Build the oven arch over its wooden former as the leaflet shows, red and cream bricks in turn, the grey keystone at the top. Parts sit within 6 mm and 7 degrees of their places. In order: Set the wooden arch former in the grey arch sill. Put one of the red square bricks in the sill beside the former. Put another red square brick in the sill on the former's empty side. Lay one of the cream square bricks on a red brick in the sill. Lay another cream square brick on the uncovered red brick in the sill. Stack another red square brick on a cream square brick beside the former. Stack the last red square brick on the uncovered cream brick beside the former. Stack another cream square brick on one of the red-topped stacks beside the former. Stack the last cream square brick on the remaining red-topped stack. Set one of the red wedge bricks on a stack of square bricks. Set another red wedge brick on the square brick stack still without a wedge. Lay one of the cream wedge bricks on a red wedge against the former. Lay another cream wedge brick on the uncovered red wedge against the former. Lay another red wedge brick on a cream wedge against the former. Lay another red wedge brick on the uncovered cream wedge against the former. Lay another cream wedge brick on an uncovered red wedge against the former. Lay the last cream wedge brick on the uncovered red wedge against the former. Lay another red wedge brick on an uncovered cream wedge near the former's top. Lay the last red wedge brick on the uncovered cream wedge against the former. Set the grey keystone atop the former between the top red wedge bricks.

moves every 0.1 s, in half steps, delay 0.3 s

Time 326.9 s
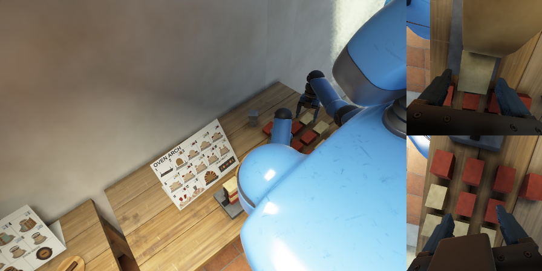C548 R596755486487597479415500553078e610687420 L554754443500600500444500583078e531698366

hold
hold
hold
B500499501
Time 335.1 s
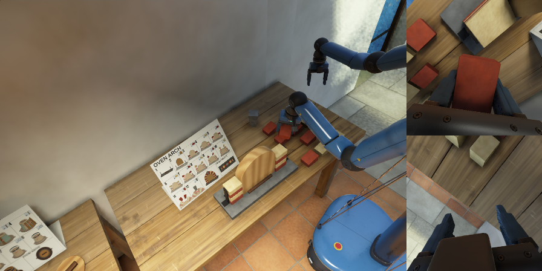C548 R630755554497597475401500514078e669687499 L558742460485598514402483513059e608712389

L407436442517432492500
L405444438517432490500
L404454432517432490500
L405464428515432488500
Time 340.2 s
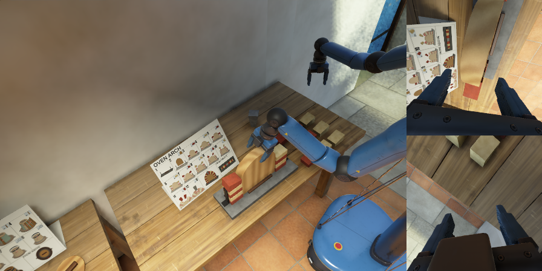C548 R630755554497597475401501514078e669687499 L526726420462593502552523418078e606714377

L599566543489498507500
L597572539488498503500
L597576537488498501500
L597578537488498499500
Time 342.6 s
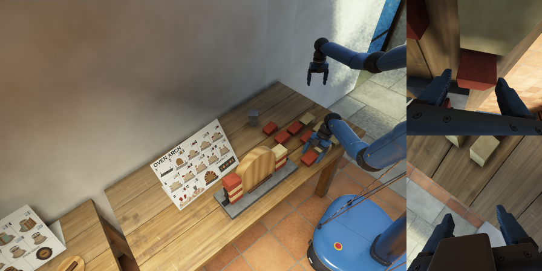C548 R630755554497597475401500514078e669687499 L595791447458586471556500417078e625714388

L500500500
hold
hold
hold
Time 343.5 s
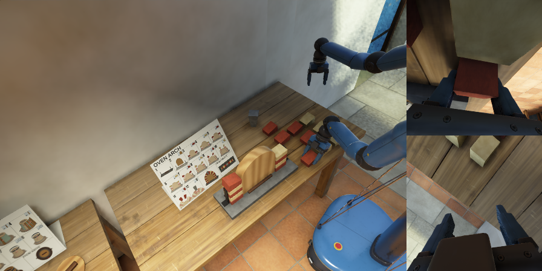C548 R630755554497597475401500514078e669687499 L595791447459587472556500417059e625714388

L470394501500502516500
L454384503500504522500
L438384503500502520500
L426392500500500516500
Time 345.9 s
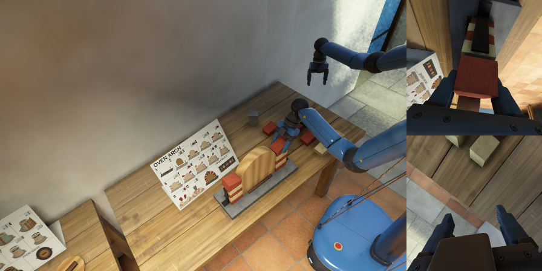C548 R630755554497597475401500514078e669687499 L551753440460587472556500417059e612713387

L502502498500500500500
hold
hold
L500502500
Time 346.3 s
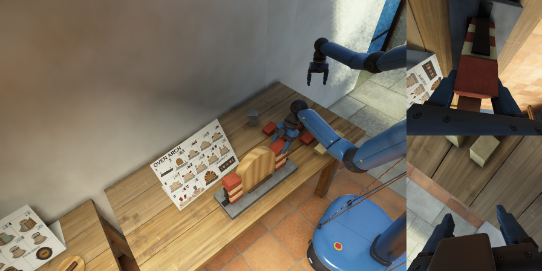C548 R630755554497597475401500514078e669687499 L550754440459587472556500417059e612713387

hold
hold
hold
L500478500
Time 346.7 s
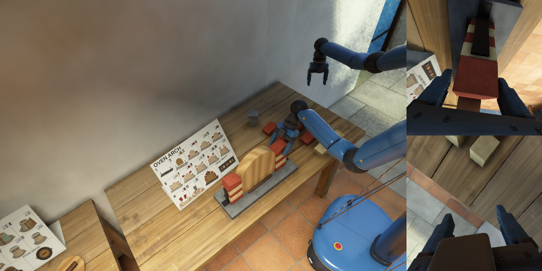C548 R630755554497597475401501514078e669687499 L550754440460587472556500417078e612713387

L500456500
L500442500
L506440501502500500500
L528448515510502501500
L554460534521504504500
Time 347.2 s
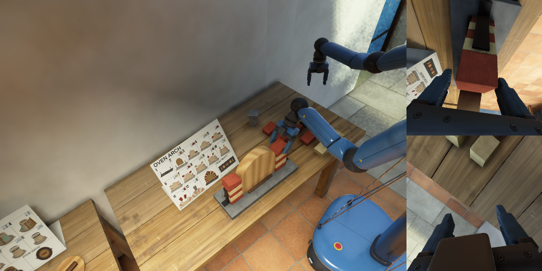C548 R630755554497597475401500514078e669687499 L550748440460587473556500417078e612712388

L582474549530508503500
L601484557538510498500
L611504554537508490500
L612526552534506482500
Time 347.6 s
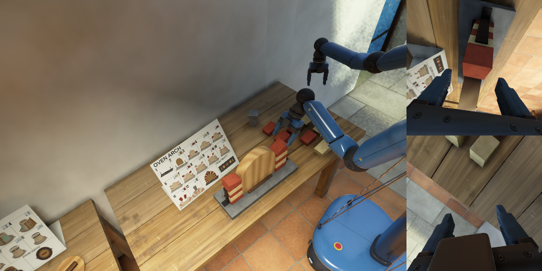C548 R630755554497597475401501514078e669687499 L559737446458589484554511417078e616714386

L610546546528506477500
L609560542519506474500
L607568536513504470500
L604572533508504467500
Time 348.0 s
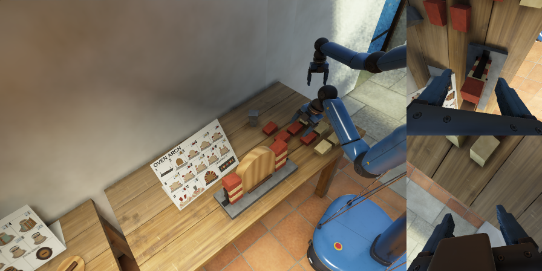C548 R630755554497597475401500514078e669687499 L583740458465593511551529419078e622716380

L604574531504504467500
L604574531500504468500
L604572531498504466500
L602570531496504466500
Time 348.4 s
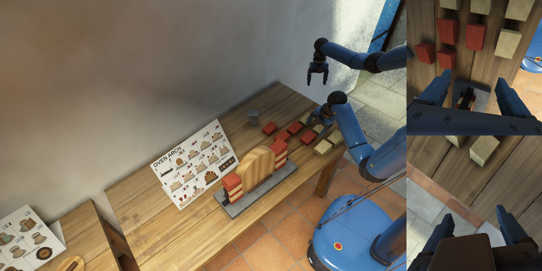C548 R630755554497597475401501514078e669687499 L606755466486597520554524419078e625716378

L594562530495502470500
L581552525495502474500
L560538517496502482500
L538526512497502488500
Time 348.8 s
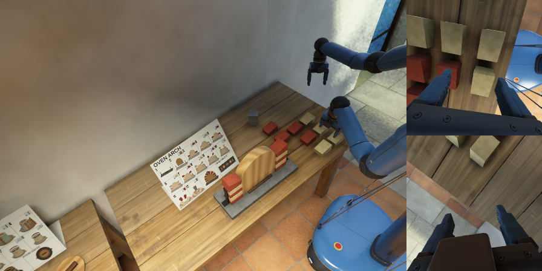C548 R630755554497597475401500514078e669687499 L628770473510598518556509418078e626715384

L517512506
L504502502
hold
hold
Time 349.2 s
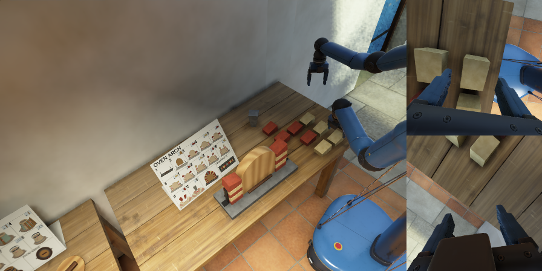C548 R630755554497597475401500514078e669687499 L640778477521597514555500417078e627713389

L500520500
L502542500
L504552502
L504554502
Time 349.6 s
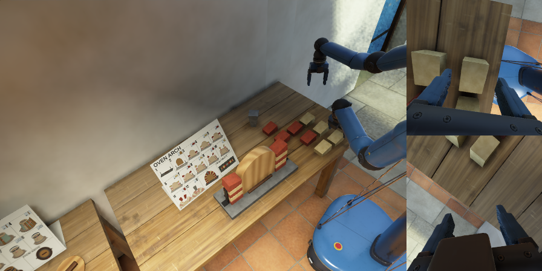C548 R630755554497597475401500514078e669687499 L640778477522597515555500417078e627713389

L502550502
L502538502500498500464
L502522500
hold
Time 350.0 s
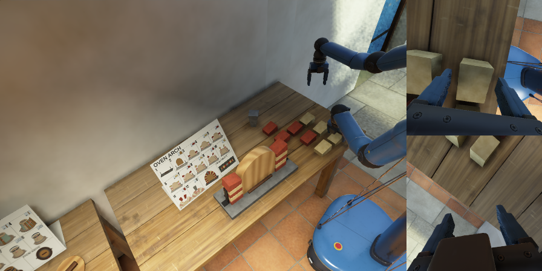C548 R630755554497597475401500514078e669687499 L641790477522597514555500417078e627712392

L500500500
hold
hold
L500500500
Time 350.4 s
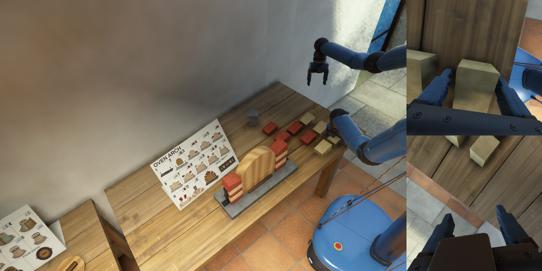C548 R630755554497597475401500514078e669687499 L641794478521597514556500417073e627712393

hold
hold
L500476500
L500450498
L496434498
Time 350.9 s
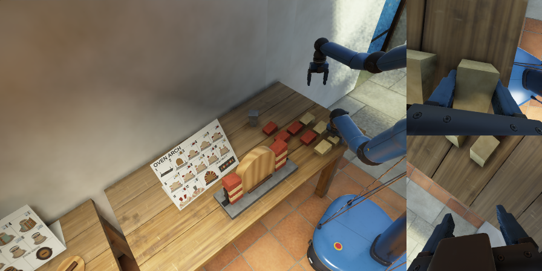C548 R630755554497597475401500514078e669687499 L641794478521597514556500417059e627712393

L489428495500504502500
L462428486503514510500
L435432473506524517500
L413430463506534521500
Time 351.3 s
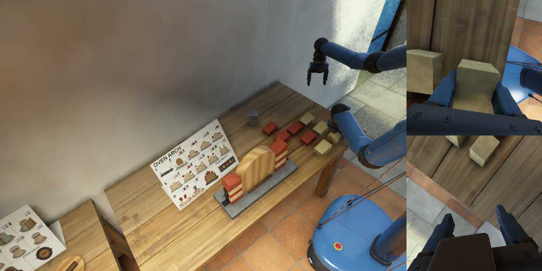C548 R630755554497597475401500514078e669687499 L640781477521597514555501417059e627713389

L401428457505540526500
L396428455501544528500
L394430454499546528500
L394430454497548528500
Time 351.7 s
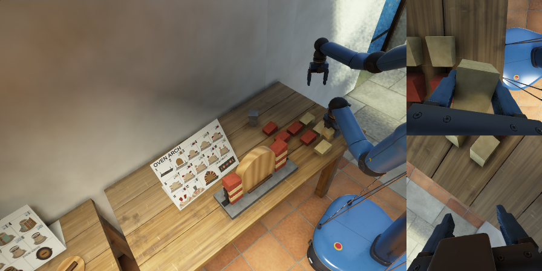C548 R630755554497597475401500514078e669687499 L622766469509598515533512406059e625716381

L394432452495550529500
L392434450493552529500
L391436448491554529500
L391438448487554530500
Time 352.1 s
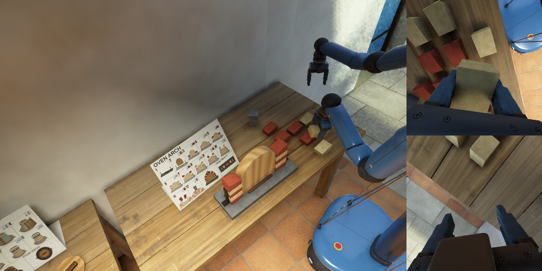C548 R630755554497597475401500514078e669687499 L599751459494599514495513401059e622716377

L391438446485556530500
L389438446481558528500
L389442446477558529500
L389446442473560527500
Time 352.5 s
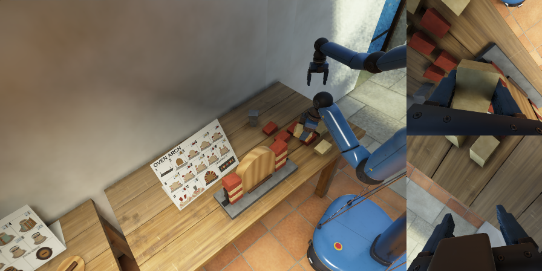C548 R630755554497597475401500514078e669687499 L576738447478597511453500412059e619716376

L389448440471562525500
L387450440466562524500
L386454438462562524500
L388462438460562521500
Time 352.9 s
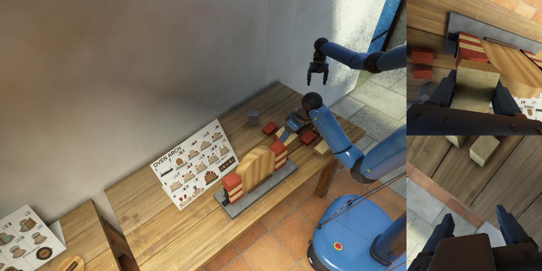C548 R630755554497597475401500514078e669687499 L552726434464593506422474444059e614715378

L393468440456562517500
L395476439453560513500
L397484441451558510500
L401496443448558504500
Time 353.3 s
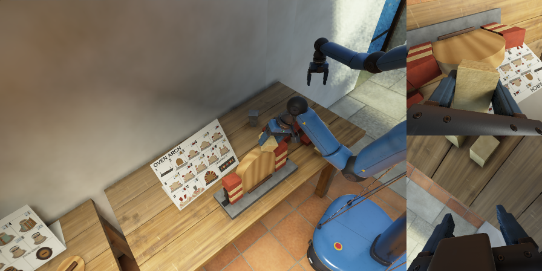C548 R630755554497597475401500514078e669687499 L528718421453588499412453495059e605713379

L405508444447556498500
L410526448447554490500
L416542451446550484500
L430560464452542481500
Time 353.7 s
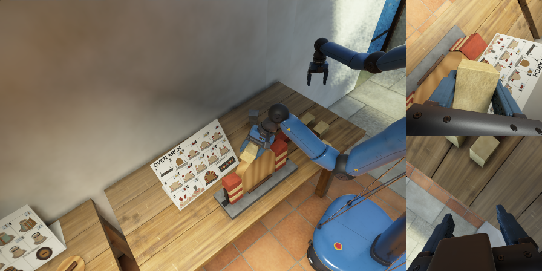C548 R630755554497597475401500514078e669687499 L506718408449585488423461549059e595710380

L449572478462534480500
L473562491476522487500
L492542497489510495500
L502520500496502498500
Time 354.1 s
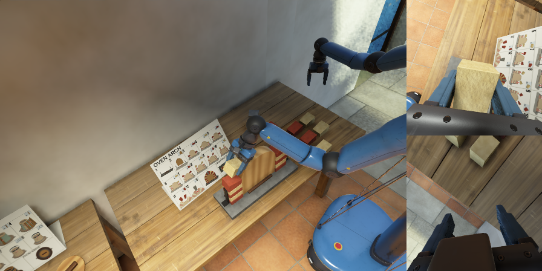C548 R630755554497597475401501514078e669687499 L491731399456585473440494580059e585705381

hold
hold
hold
L504508504
